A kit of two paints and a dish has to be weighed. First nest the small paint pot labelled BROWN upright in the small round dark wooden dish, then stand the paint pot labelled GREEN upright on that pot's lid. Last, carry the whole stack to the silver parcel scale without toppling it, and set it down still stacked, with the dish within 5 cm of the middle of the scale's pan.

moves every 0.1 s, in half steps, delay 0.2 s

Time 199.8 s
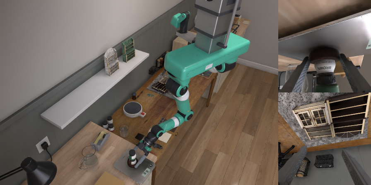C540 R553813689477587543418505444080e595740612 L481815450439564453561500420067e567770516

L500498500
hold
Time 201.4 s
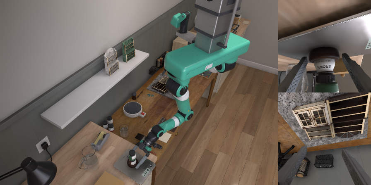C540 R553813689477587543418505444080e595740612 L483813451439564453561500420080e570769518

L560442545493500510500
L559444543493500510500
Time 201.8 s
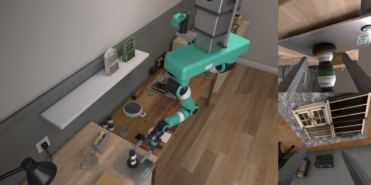C540 R553813689477587543417505444080e595740612 L491805458436559451561500420080e580761526

L521478517497500503500
hold
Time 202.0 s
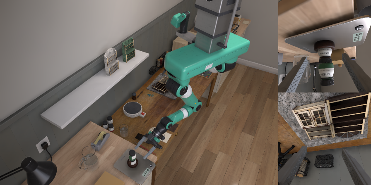C540 R553813689477587543417505444080e595740612 L495802461435557450561500420080e584757528

hold
hold
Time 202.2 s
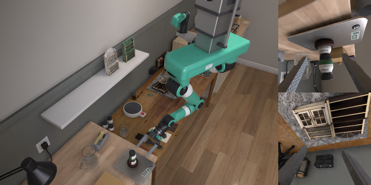C540 R553813689477587543417505444080e595740612 L497800462434556450561500421080e586755530

hold
hold
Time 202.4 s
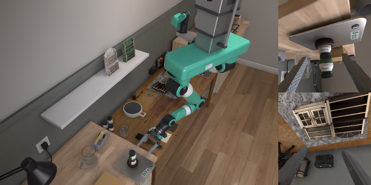C540 R553813689477587543418505444080e595740612 L497799462434556450561500420080e586755529

hold
hold
L501500502
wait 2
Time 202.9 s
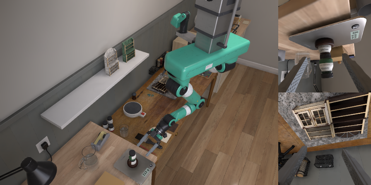C540 R553813689477587543418505444080e595740612 L497799462434556450561500420080e586755529

L500500500
hold
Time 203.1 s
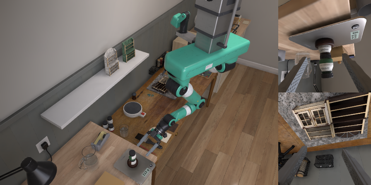C540 R553813689477587543418505444080e595740612 L497799463434556450561500420080e587755529

hold
hold
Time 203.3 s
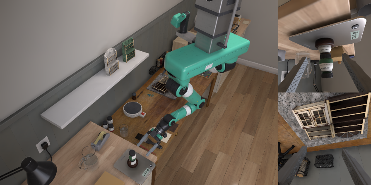C540 R553813689477587543418505444080e595740612 L497799463434556450561500420080e587755529

hold
hold
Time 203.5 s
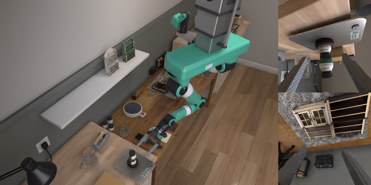C540 R553813689477587543418505444080e595740612 L497799463434556450561500420080e587755529

hold
hold
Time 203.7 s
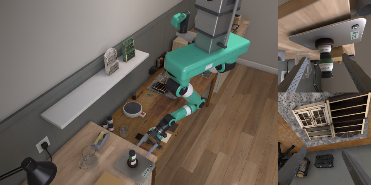C540 R553813689477587543418505444080e595740612 L497799463434556450561500420080e587755529

hold
hold
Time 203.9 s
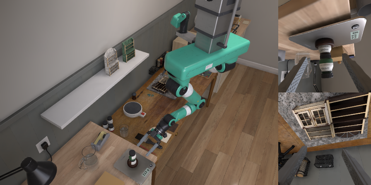C540 R553813689477587543418505444080e595740612 L497799463434556450561500420080e587755529

hold
hold
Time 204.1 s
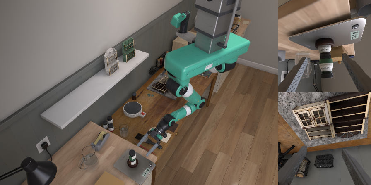C540 R553813689477587543418505444080e595740612 L497799463434556450561500420080e587755529

done
